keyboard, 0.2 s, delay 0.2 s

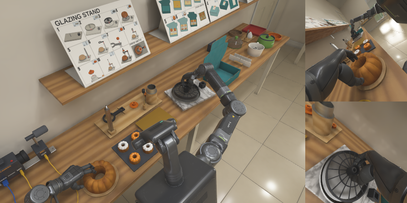R 235 898 1082, -1 100 -1, -71 0 71, 30, tips 16 23 124, 24 67 125, 6 67 125, -10 43 56, -22 42 50. L -298 897 425, 28 90 34, -57 44 -69, 67, tips 15 -6 124, 24 -88 126, 6 -88 125, -10 -40 66, -21 -39 60. Base. Camera 987, 0 69 72, 100 0 0

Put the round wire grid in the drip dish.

R> f4 x15
